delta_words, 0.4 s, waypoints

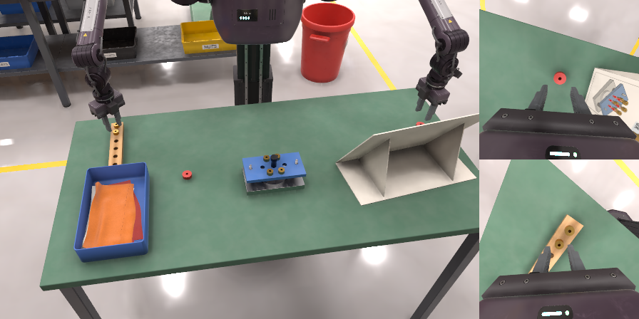R -471 949 1109, 0 100 0, 67 0 74, 33. L 657 936 1145, 0 100 0, 31 0 -95, 46. Base. Camera 1872, -1 72 70, 100 1 0

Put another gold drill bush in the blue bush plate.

R right 1 down 28 L right 0 B500500500
